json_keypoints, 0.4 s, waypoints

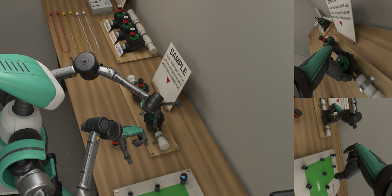R 469 -250 246, 32 -39 -87, 77 64 0, 56, tips 15 -2 124, 15 95 125, 6 43 74, -10 40 66, -21 39 59. L 626 39 85, 0 0 -100, -25 -97 0, 88, tips 15 3 124, 24 -100 125, 6 -100 125, -10 -40 66, -21 -39 60. Base. Camera 230 -1069 1317, 22 69 -69, 96 -28 3
{"right": {"points": [430.7, -204.1, 350.3, 439.6, -274.7, 246.4, 498.5, -225.9, 246.4], "thumb": [14.7, -2.2, 123.9], "index": [14.6, 94.9, 125.4], "middle": [6.1, 43.5, 74.0], "ring": [-9.6, 40.2, 66.0], "little": [-21.5, 39.5, 59.4]}, "left": {"points": [626.4, 38.0, 205.4, 612.5, -13.6, 85.2, 639.5, 90.7, 85.6], "thumb": [15.1, 2.9, 124.0], "index": [23.6, -99.6, 124.9], "middle": [5.9, -100.1, 125.0], "ring": [-10.0, -40.3, 66.1], "little": [-21.0, -39.0, 60.0]}, "base": [0.0, 0.0, 0.000]}

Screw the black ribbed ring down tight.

{"right": {"points": [430.7, -203.9, 350.4, 439.4, -274.8, 246.5, 498.7, -225.6, 246.5], "thumb": [14.8, -2.3, 123.9], "index": [14.7, 95.1, 125.4], "middle": [6.2, 43.7, 73.4], "ring": [-9.6, 40.2, 66.1], "little": [-21.2, 39.4, 58.7]}, "left": {"points": [626.4, 38.0, 205.6, 614.5, -5.1, 85.5, 637.5, 82.0, 85.8], "thumb": [16.0, -17.9, 124.5], "index": [23.2, -89.0, 126.5], "middle": [5.9, -91.4, 124.8], "ring": [-10.0, -40.2, 63.1], "little": [-21.0, -39.0, 57.4]}, "base": [0.1, -0.1, 0.000]}
